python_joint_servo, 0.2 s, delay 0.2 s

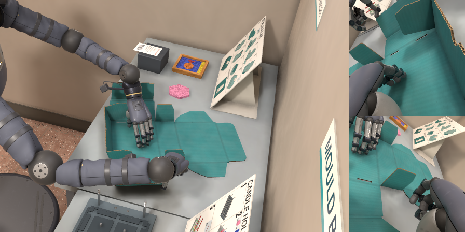R joints 46 35 -14 54 80 -80 -69, 642 -345 826, 13 18 -98, 51 83 22, 34, tips 15 13 110, 15 81 112, 6 44 74, -10 40 66, -21 39 59. L joints 58 11 -68 71 71 -57 -28, 561 -81 775, 3 -2 -100, -24 97 -3, 96, tips 15 12 123, 21 -106 124, 4 -107 125, -12 -106 122, -28 -105 102. Torso joints 629. Base. Camera 376 -1282 1838, 20 76 -62, 98 -18 11
right.servo_j([0.809, 0.610, -0.244, 0.950, 1.400, -1.399, -1.205])
right.gripper.move(0.034)
right.move_thumb(0.015, 0.013, 0.110)
right.move_index(0.015, 0.081, 0.112)
right.move_middle(0.006, 0.044, 0.074)
right.move_ring(-0.010, 0.040, 0.066)
right.move_little(-0.021, 0.039, 0.059)
left.servo_j([1.012, 0.186, -1.191, 1.236, 1.247, -0.988, -0.487])
left.gripper.move(0.096)
left.move_thumb(0.015, 0.012, 0.123)
left.move_index(0.021, -0.106, 0.124)
left.move_middle(0.004, -0.107, 0.125)
left.move_ring(-0.012, -0.106, 0.122)
left.move_little(-0.028, -0.105, 0.102)
torso.move(0.629)
base.move(0.000, 0.000, 0.000)

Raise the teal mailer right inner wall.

right.servo_j([0.776, 0.577, -0.261, 1.088, 1.371, -1.376, -1.071])
right.gripper.move(0.031)
right.move_thumb(0.021, 0.017, 0.109)
right.move_middle(0.006, 0.044, 0.075)
right.move_ring(-0.010, 0.040, 0.067)
left.servo_j([1.004, 0.149, -1.220, 1.151, 1.249, -1.009, -0.515])
left.gripper.move(0.088)
left.move_thumb(0.014, 0.008, 0.123)
left.move_middle(0.004, -0.102, 0.128)
left.move_ring(-0.013, -0.106, 0.122)
torso.move(0.628)
base.move(0.000, 0.000, 0.002)
